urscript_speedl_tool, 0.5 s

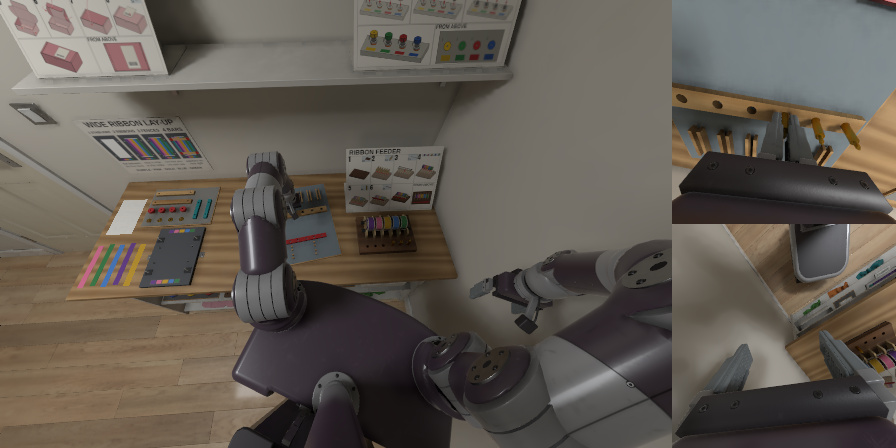R 418 609 130, 0 100 0, -93 0 36, 94. L -206 875 592, -4 98 17, -98 0 -22, 10. Base. Head 21 59. Camera 917, 0 86 51, 100 0 0

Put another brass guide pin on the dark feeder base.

speedl(in_tool([0.000, 0.001, 0.000, 0.00, 0.00, 0.00]), a=5) # right
rq_move(0) # right
speedl(in_tool([-0.001, -0.024, -0.095, 0.00, 0.03, 0.01]), a=5) # left
rq_move(254) # left
set_base([0.000, 0.000, 0.000])
set_head([0.00, 0.00])
